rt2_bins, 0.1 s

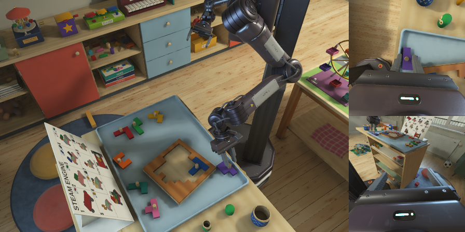R 361 -206 127, 4 95 -30, 97 3 23, 110. L -15 507 63, -38 26 -89, 57 82 0, 28. Base. Camera -67 1155 1036, 28 -62 -74, -93 -36 -5

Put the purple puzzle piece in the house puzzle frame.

0 128 128 128 128 128 128 0 128 128 123 128 128 128 189 128 128 128
